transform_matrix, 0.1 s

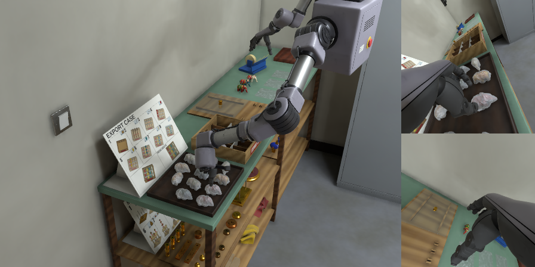R 507 -298 345, 0 0 -100, 100 0 0, 96, tips 15 -12 123, 26 105 124, 5 106 125, -16 106 122, -40 102 103. L 272 497 81, 6 -10 -99, -49 87 -12, 24, tips 15 -19 125, 23 -74 126, 5 -44 75, -11 -40 66, -27 -37 60. Base. Camera -467 1587 1081, 51 -69 -51, -81 -59 0
right matrix: 0.000 1.000 0.000 0.507 1.000 0.000 0.001 -0.298 0.001 0.000 -1.000 0.345; gripper: 0.096; thumb: 0.015 -0.012 0.123; index: 0.026 0.105 0.124; middle: 0.005 0.106 0.125; ring: -0.016 0.106 0.122; little: -0.040 0.102 0.103
left matrix: -0.871 -0.487 0.058 0.272 -0.490 0.865 -0.103 0.497 0.000 -0.119 -0.993 0.081; gripper: 0.024; thumb: 0.015 -0.019 0.125; index: 0.023 -0.074 0.126; middle: 0.005 -0.044 0.075; ring: -0.011 -0.040 0.066; little: -0.027 -0.037 0.060
base: 0.000 0.000 0.000

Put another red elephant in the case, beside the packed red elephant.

right matrix: 0.000 1.000 0.000 0.507 1.000 0.000 0.000 -0.299 0.000 0.000 -1.000 0.345
left matrix: -0.871 -0.488 0.055 0.271 -0.491 0.865 -0.104 0.498 0.004 -0.117 -0.993 0.077; gripper: 0.025; middle: 0.005 -0.044 0.074
